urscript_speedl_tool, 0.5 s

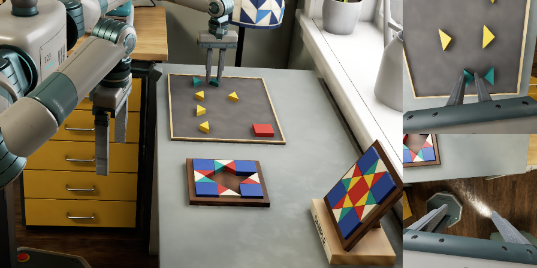R -133 739 1233, 0 100 0, -16 0 -99, 128. L 117 936 2102, 0 100 0, -99 0 -16, 27. Camera 967, 4 48 88, 100 -8 0

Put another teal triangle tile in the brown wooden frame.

speedl(in_tool([0.000, 0.000, 0.000, 0.00, 0.00, 0.00]), a=5) # right
rq_move(0) # right
speedl(in_tool([0.135, 0.013, -0.055, -0.01, -0.01, 0.02]), a=5) # left
rq_move(212) # left
